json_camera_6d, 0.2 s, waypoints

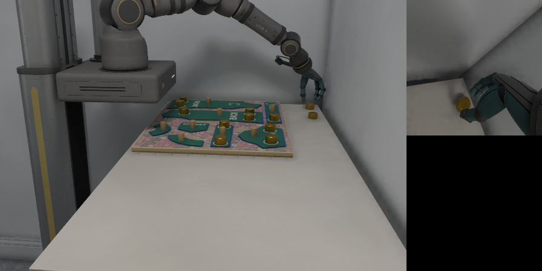R 372 -130 1456, 0 95 31, 92 -12 38, 39, tips 13 13 105, 18 65 106, 3 65 105. Base. Camera 365, 0 -95 -31
{"arm": {"position": [0.372, -0.130, 1.456], "rotation": [-0.400, -0.282, 0.872, 0.917, -0.122, 0.381], "gripper": 0.039, "thumb": [0.013, 0.013, 0.105], "index": [0.018, 0.065, 0.106], "middle": [0.003, 0.065, 0.105]}, "base": [0.000, 0.000, 0.000]}

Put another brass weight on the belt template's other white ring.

{"arm": {"position": [0.373, -0.123, 1.458], "rotation": [-0.399, -0.282, 0.872, 0.917, -0.122, 0.380], "gripper": 0.039, "thumb": [0.013, 0.013, 0.105], "index": [0.018, 0.064, 0.105], "middle": [0.003, 0.065, 0.105]}, "base": [0.000, 0.000, 0.000]}
